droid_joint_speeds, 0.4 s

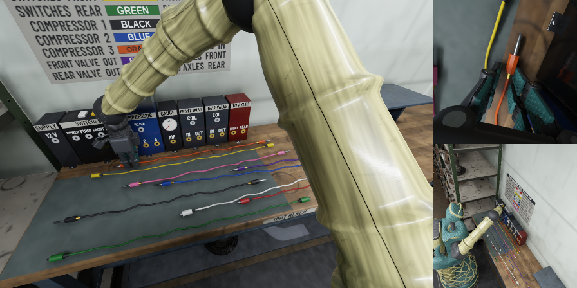R joints 134 -12 49 92 -39 -48 -30, 648 280 20, 9 5 -99, 98 17 9, 22. Torso joints 515. Head -4 39. Camera 135 -6 500, 78 -5 -62, -7 -100 0

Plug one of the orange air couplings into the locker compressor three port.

[-0.12, 0.09, 0.05, -0.06, 0.08, -0.07, -0.13, 1.00, 0.000, 0.00, 0.00]
